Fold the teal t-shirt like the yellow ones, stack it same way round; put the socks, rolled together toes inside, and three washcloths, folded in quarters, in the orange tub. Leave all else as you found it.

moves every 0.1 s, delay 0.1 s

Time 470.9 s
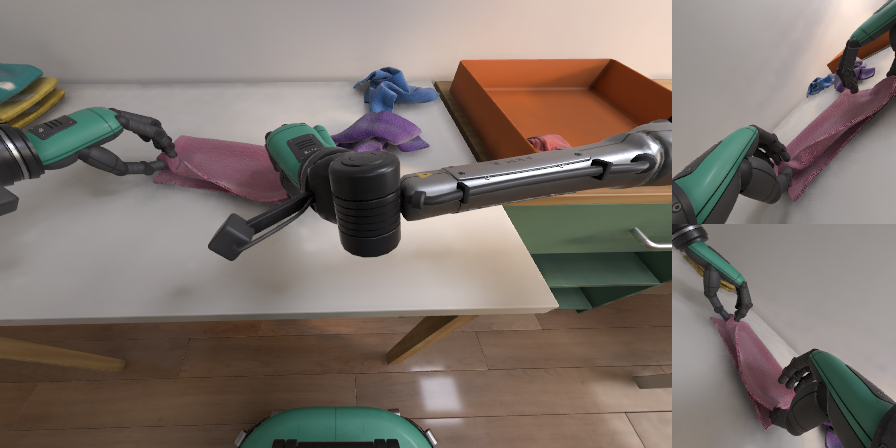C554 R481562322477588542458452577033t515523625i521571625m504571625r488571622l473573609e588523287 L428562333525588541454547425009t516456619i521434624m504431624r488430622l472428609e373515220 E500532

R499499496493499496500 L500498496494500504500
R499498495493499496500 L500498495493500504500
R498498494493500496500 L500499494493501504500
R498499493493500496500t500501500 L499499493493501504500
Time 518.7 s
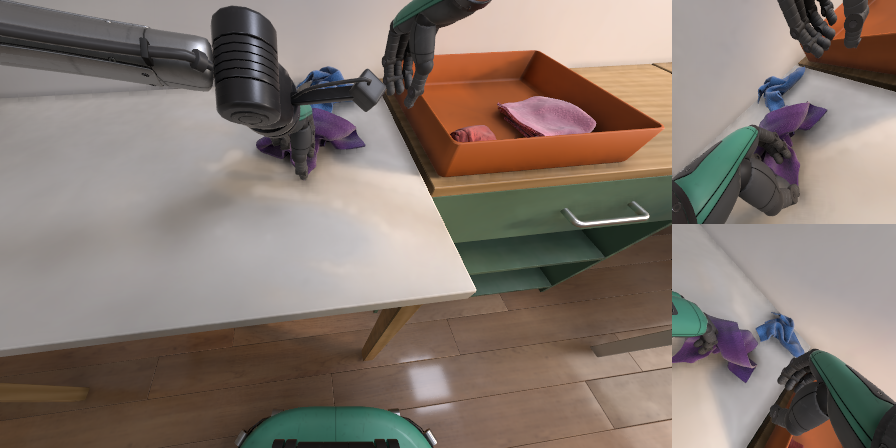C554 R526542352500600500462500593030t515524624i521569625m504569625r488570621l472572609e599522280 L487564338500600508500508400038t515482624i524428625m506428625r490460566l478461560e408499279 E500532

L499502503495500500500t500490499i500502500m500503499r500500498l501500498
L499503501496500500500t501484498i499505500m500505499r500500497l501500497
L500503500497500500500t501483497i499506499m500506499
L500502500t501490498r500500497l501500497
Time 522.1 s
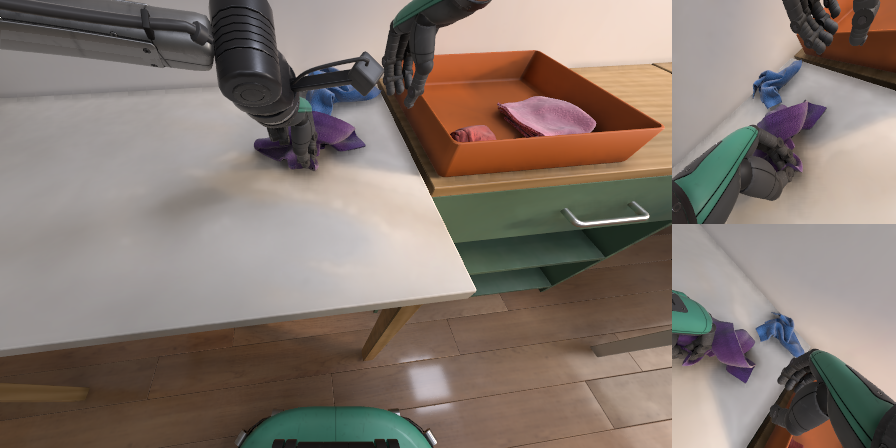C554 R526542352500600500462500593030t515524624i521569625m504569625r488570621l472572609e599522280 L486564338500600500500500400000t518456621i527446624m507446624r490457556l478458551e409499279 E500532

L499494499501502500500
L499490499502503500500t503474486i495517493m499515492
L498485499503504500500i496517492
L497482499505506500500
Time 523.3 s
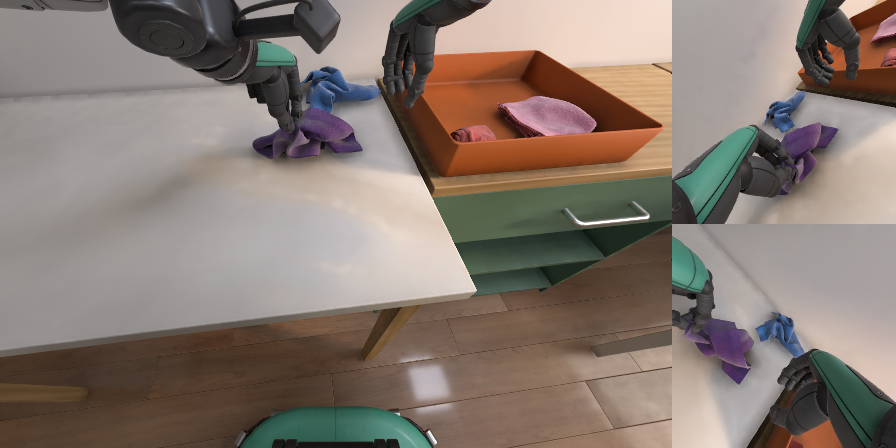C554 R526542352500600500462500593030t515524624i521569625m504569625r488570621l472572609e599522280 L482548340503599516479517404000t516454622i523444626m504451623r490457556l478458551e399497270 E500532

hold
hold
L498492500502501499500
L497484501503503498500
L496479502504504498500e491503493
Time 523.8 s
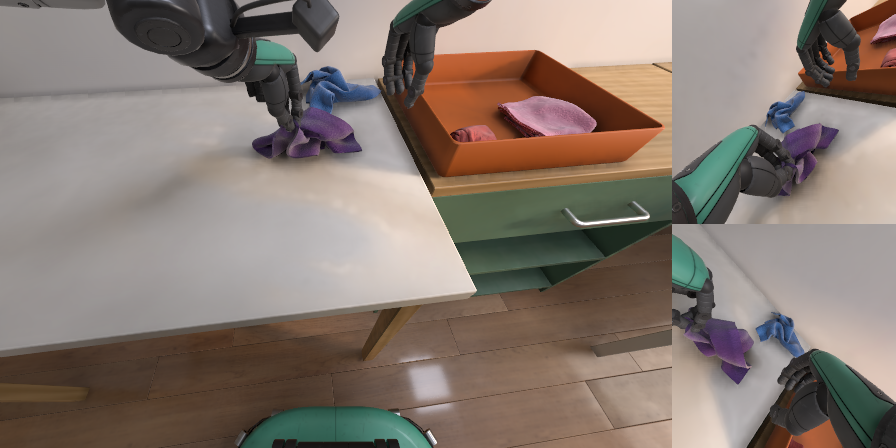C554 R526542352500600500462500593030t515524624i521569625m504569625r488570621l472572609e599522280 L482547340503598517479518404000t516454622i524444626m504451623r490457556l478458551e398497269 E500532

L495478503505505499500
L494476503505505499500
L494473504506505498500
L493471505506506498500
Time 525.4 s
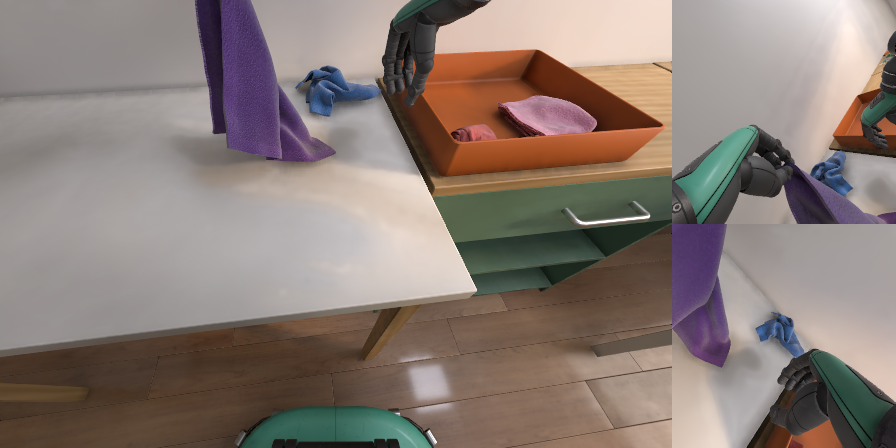C554 R526542352500600500462500593030t515524624i521569625m504569625r488570621l472572609e599522280 L466497354528585544456552427000t517454622i524444626m504451623r490457556l478458551e387499258 E500532

L483477513506504497500
L482479514506504497500
L482481514505504496500
L483484513504503497500
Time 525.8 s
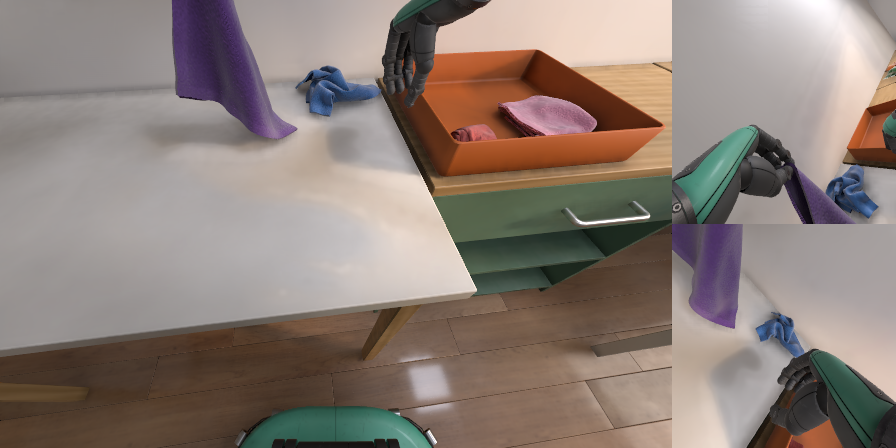C554 R526542352500600500462500593030t515524624i521569625m504569625r488570621l472572609e599522280 L459486360535580549454560435000t517454622i524444626m504451623r490457556l478458551e388500259 E500532

L484486512504503497500
L486487511504503497500
L488490509504502498500
L493494505502501499500
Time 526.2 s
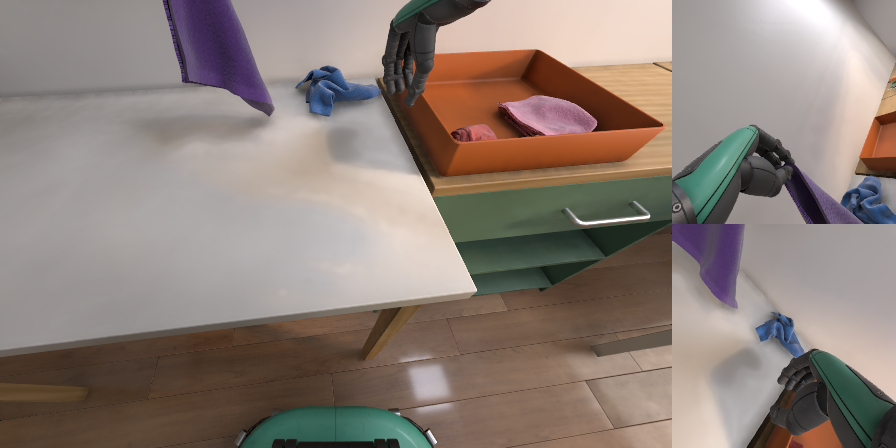C554 R526542352500600500462500593030t515524624i521569625m504569625r488570621l472572609e599522280 L453480366541575551454566441000t517454622i524444626m504451623r490457556l478458551e389502262 E500532

hold
hold
hold
hold
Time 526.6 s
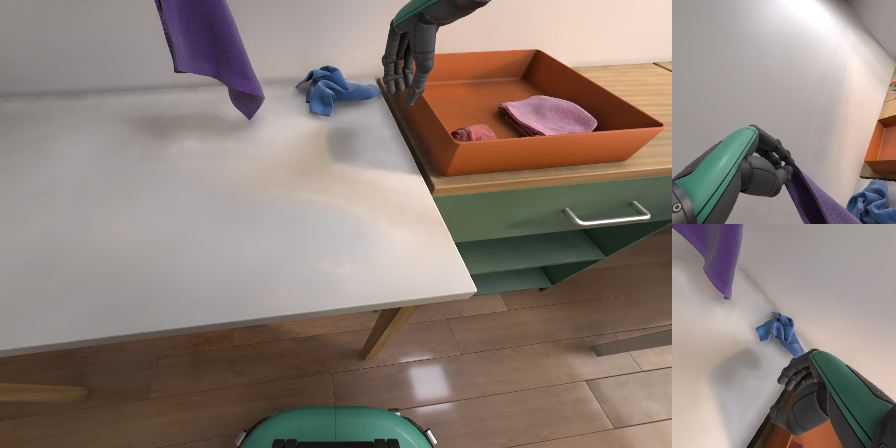C554 R526542352500600500462500593030t515524624i521569625m504569625r488570621l472572609e599522280 L451479367543574552454567442000t517454622i524444626m504451623r490457556l478458551e389502263 E500532

hold
hold
hold
hold
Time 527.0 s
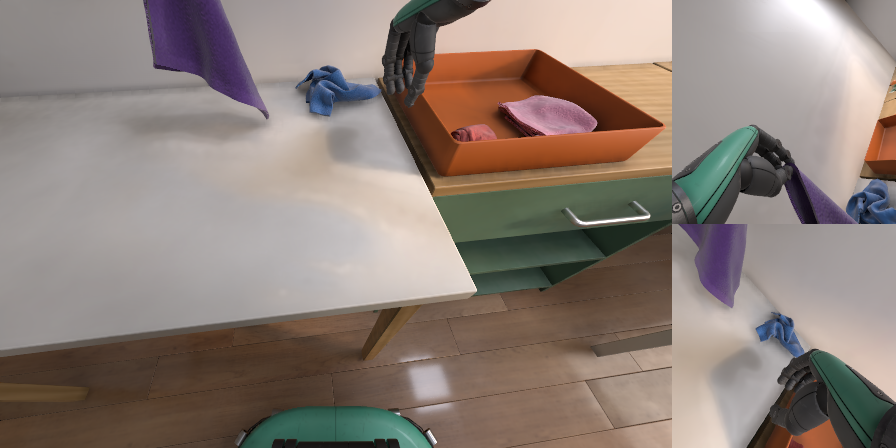C554 R526542352500600500462500593030t515524624i521569625m504569625r488570621l472572609e599522280 L451479367543574552454567442000t517454622i524444626m504451623r490457556l478458551e389502263 E500532

hold
hold
hold
hold
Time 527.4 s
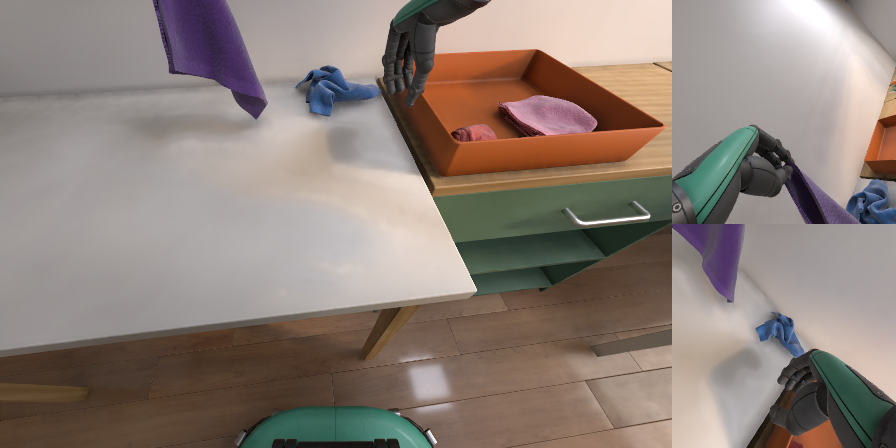C554 R526542352500600500462500593030t515524624i521569625m504569625r488570621l472572609e599522280 L451479367542574552454567442000t517454622i524444626m504451623r490457556l478458551e389502263 E500532

hold
hold
hold
hold
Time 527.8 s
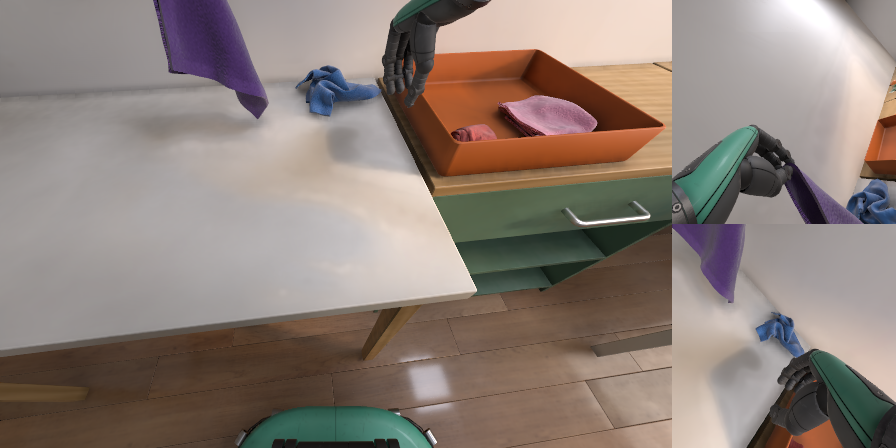C554 R526542352500600500462500593030t515524624i521569625m504569625r488570621l472572609e599522280 L451479367542574552454567442000t517454622i524444626m504451623r490457556l478458551e389502263 E500532

hold
hold
hold
hold
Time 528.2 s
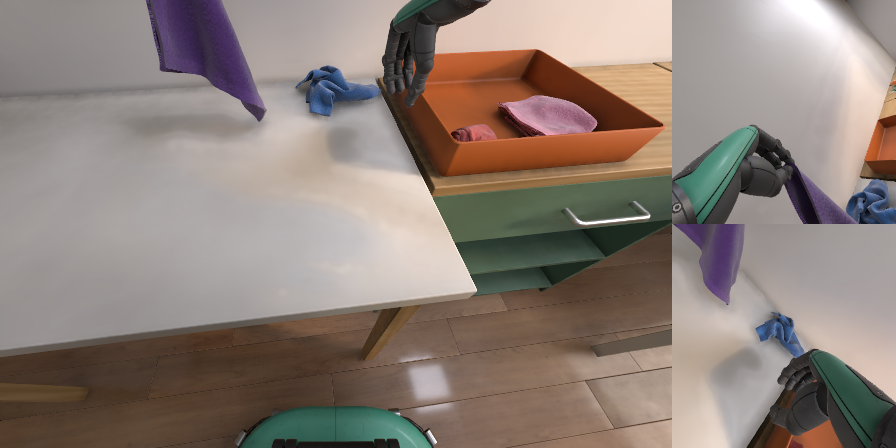C554 R526542352500600500462500593030t515524624i521569625m504569625r488570621l472572609e599522280 L451479367543574552454567442000t517454622i524444626m504451623r490457556l478458551e389502263 E500532

hold
hold
hold
hold
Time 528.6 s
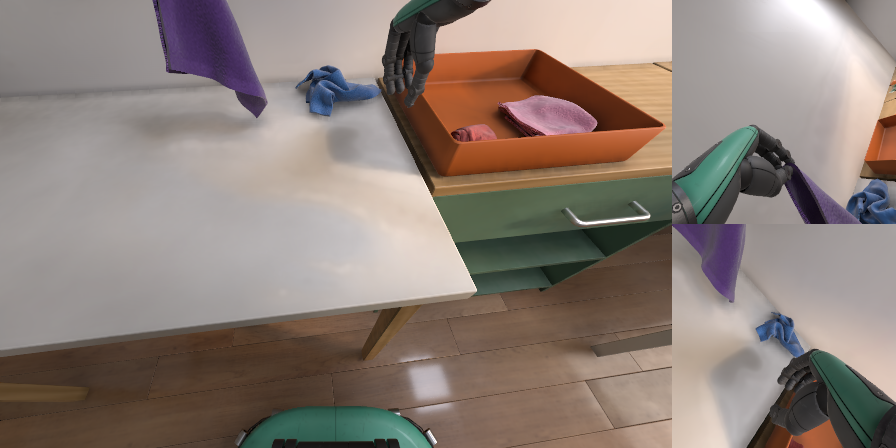C554 R526542352500600500462500593030t515524624i521569625m504569625r488570621l472572609e599522280 L451479367542574552454567442000t517454622i524444626m504451623r490457556l478458551e389502263 E500532

hold
hold
hold
hold
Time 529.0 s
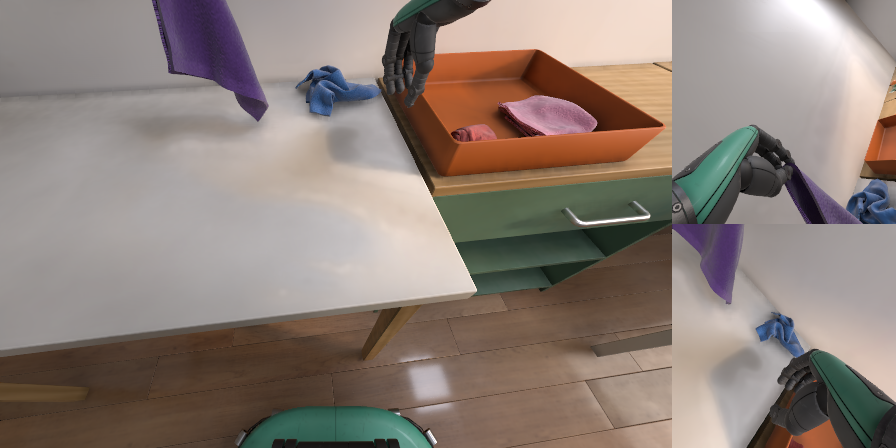C554 R526542352500600500462500593030t515524624i521569625m504569625r488570621l472572609e599522280 L451479367543574552454567442000t517454622i524444626m504451623r490457556l478458551e389502263 E500532

hold
hold
hold
hold
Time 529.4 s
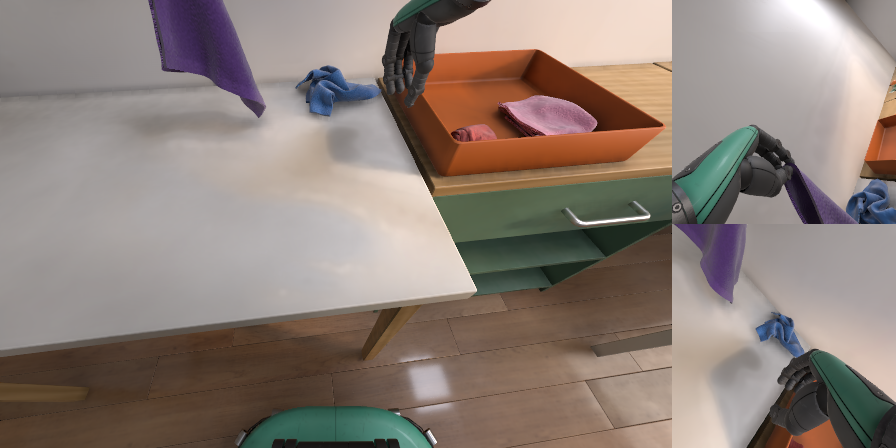C554 R526542352500600500462500593030t515524624i521569625m504569625r488570621l472572609e599522280 L451479367543574552454567442000t517454622i524444626m504451623r490457556l478458551e389502263 E500532

hold
hold
hold
hold
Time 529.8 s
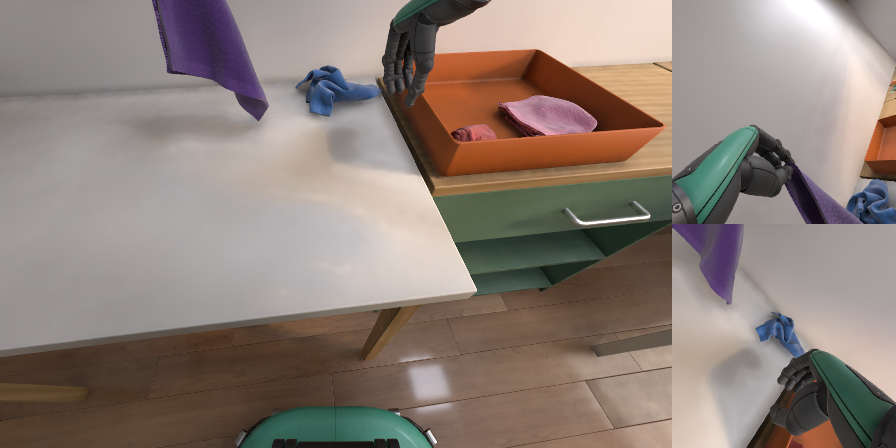C554 R526542352500600500462500593030t515524624i521569625m504569625r488570621l472572609e599522280 L451479367543574552454567442000t517454622i524444626m504451623r490457556l478458551e389502263 E500532

hold
hold
hold
hold
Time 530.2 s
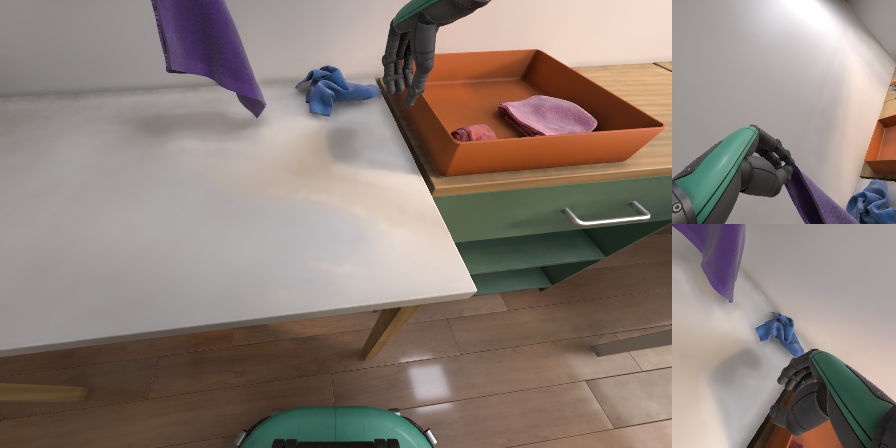C554 R526542352500600500462500593030t515524624i521569625m504569625r488570621l472572609e599522280 L451479367542574552454567442000t517454622i524444626m504451623r490457556l478458551e389502263 E500532

hold
hold
hold
hold
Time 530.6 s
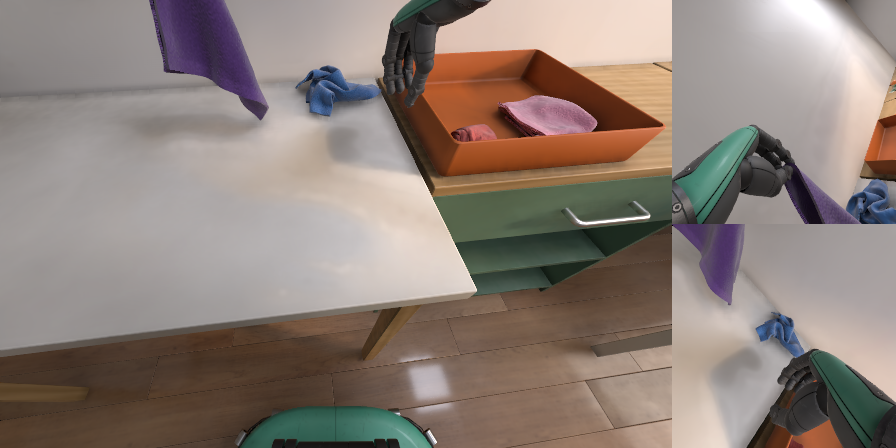C554 R526542352500600500462500593030t515524624i521569625m504569625r488570621l472572609e599522280 L451479367543574552454567442000t517454622i524444626m504451623r490457556l478458551e389502263 E500532

hold
hold
hold
hold
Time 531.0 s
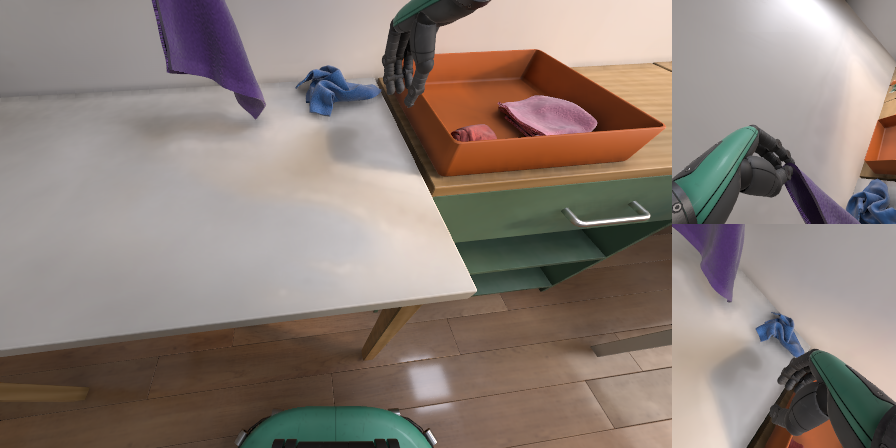C554 R526542352500600500462500593030t515524624i521569625m504569625r488570621l472572609e599522280 L451479367542574552454567442000t517454622i524444626m504451623r490457556l478458551e389502263 E500532

hold
hold
hold
hold
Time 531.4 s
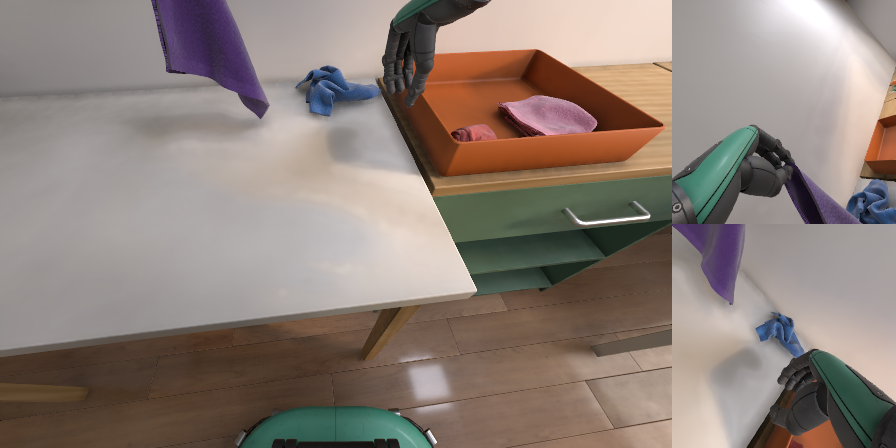C554 R526542352500600500462500593030t515524624i521569625m504569625r488570621l472572609e599522280 L451479367542574552454567442000t517454622i524444626m504451623r490457556l478458551e389502263 E500532

hold
hold
hold
hold
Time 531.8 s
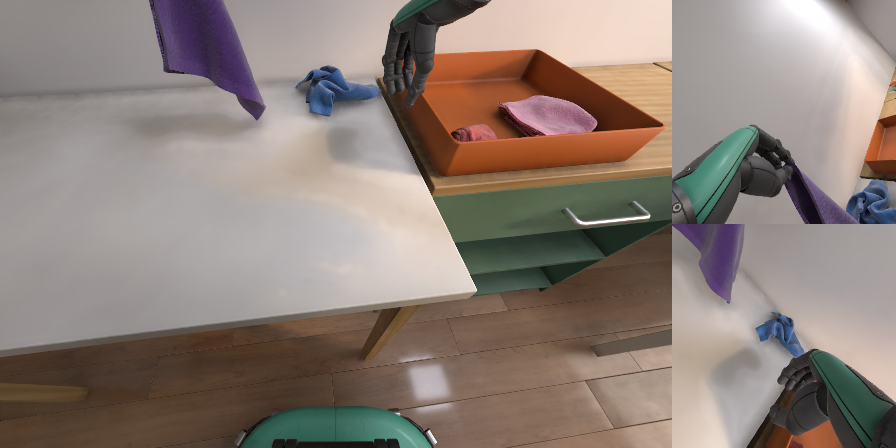C554 R526542352500600500462500593030t515524624i521569625m504569625r488570621l472572609e599522280 L451479367542574552454567442000t517454622i524444626m504451623r490457556l478458551e389502263 E500532

L496498497
L493496493
L490494489
L488493487
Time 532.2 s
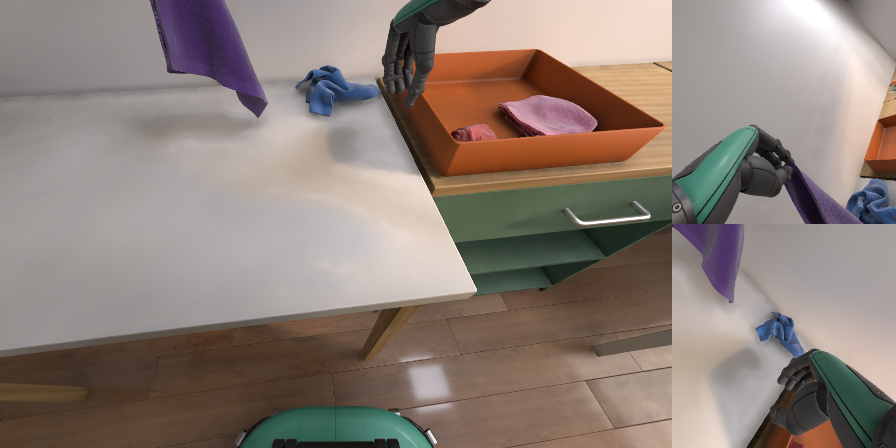C554 R526542352500600500462500593030t515524624i521569625m504569625r488570621l472572609e599522280 L450478366542574552454567442000t517454622i524444626m504451623r490457556l478458551e389502262 E500532

L485493484e492506492
L483493481e490507488
L480495479
L479497477500501501500
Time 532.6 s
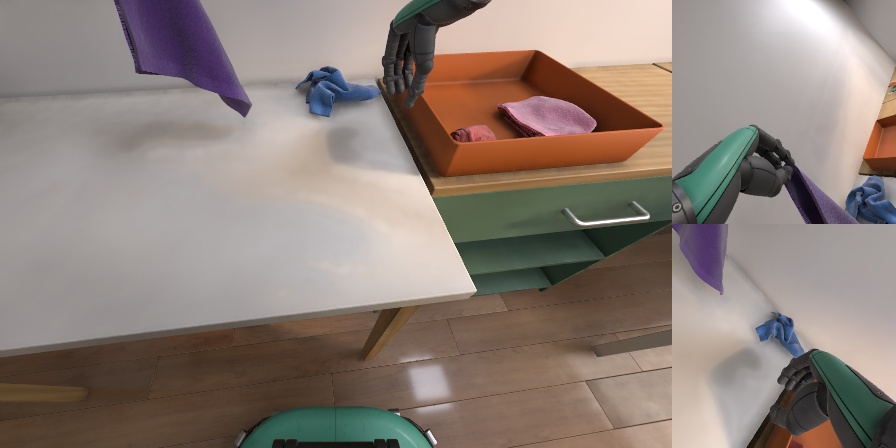C554 R526542352500600500462500593030t515524624i521569625m504569625r488570621l472572609e599522280 L443476359542574552454567442000t517454622i524444626m504451623r490457556l478458551e385504257 E500532

L478498475
L477499474
L475499472499500500500
L474499471
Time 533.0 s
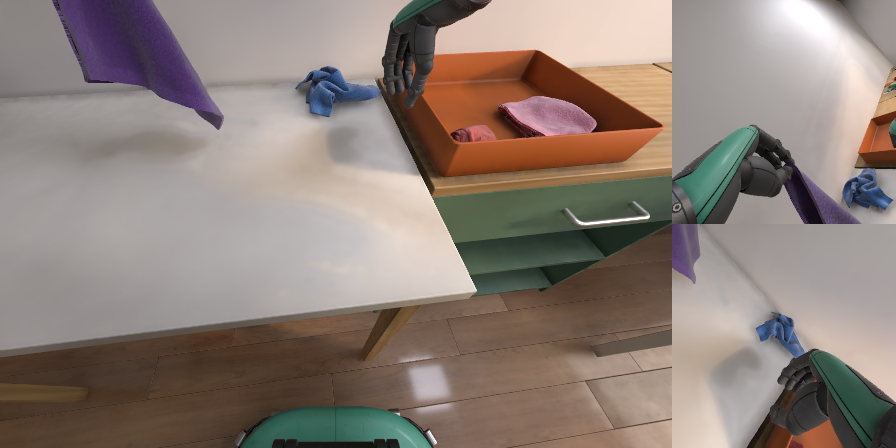C554 R526542352500600500462500593030t515524624i521569625m504569625r488570621l472572609e599522280 L434475349542574552453567443000t517454622i524444626m504451623r490457556l478458551e380508249 E500532

L473499470
L473500470
L473500470499500501500
L474499469
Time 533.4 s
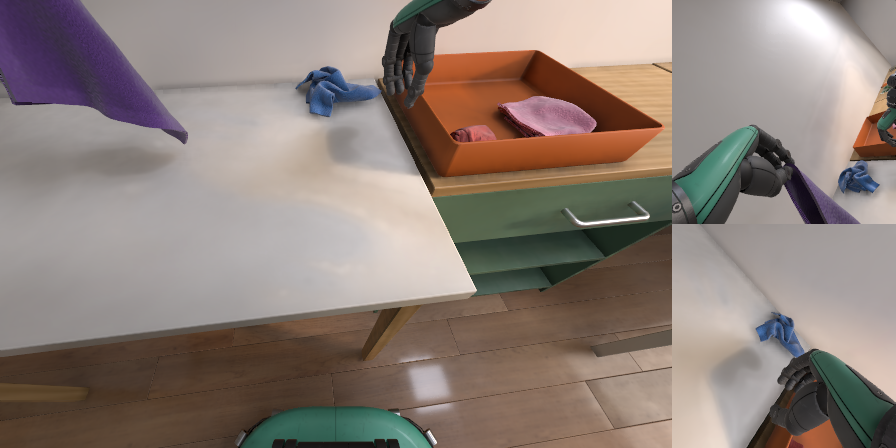C554 R526542352500600500462500593030t515524624i521569625m504569625r488570621l472572609e599522280 L422475336542574552453567442000t517454622i524444626m504451623r490457556l478458551e375513239 E500532

L474499469
L474499470
L475499471499501501500
L476499472
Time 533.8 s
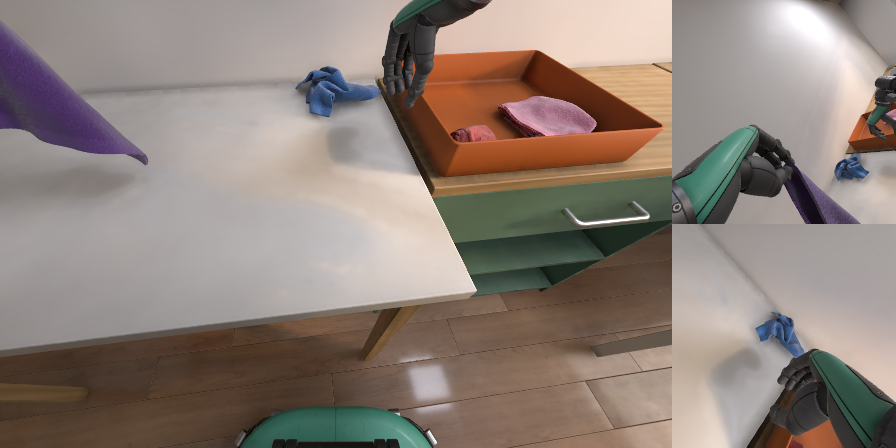C554 R526542352500600500462500593030t515524624i521569625m504569625r488570621l472572609e599522280 L410475323541575552453566442000t517454622i524444626m504451623r490457556l478458551e373518231 E500532

L477500473
L479500474
L481499476499500500500
L483499479
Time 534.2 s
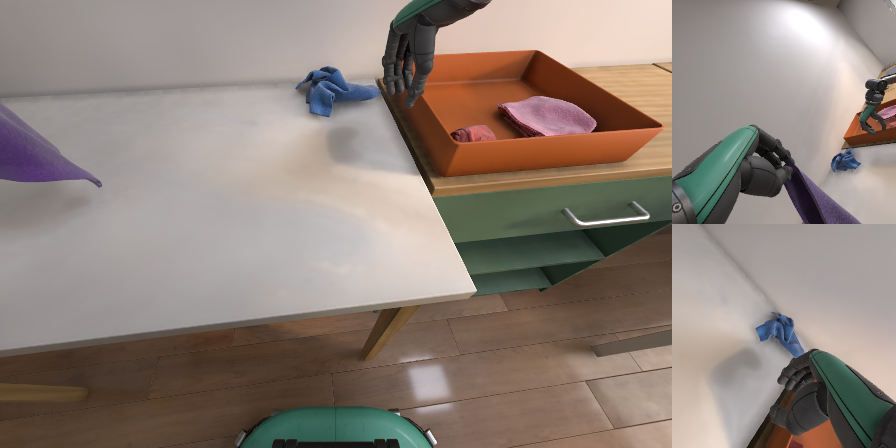C554 R526542352500600500462500593030t515524624i521569625m504569625r488570621l472572609e599522280 L400475311541576551452565442000t517454622i524444626m504451623r490457556l478458551e372522225 E500532

L485499482
L487499484
L490500487
L492500490500500501500
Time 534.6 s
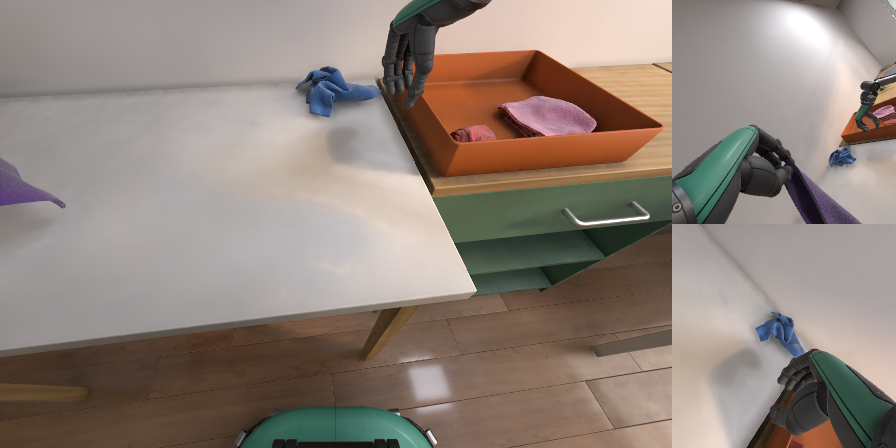C554 R526542352500600500462500593030t515524624i521569625m504569625r488570621l472572609e599522280 L394475303541576550452565441000t517454622i524444626m504451623r490457556l478458551e372524222 E500532

hold
hold
hold
hold
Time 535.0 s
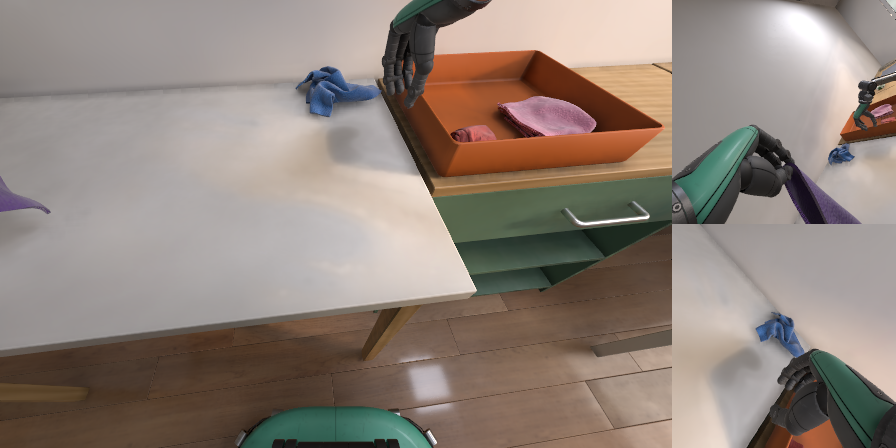C554 R526542352500600500462500593030t515524624i521569625m504569625r488570621l472572609e599522280 L392475301540576551452565441000t517454622i524444626m504451623r490457556l478458551e372524222 E500532

hold
hold
L503501503499500500500
L507503507
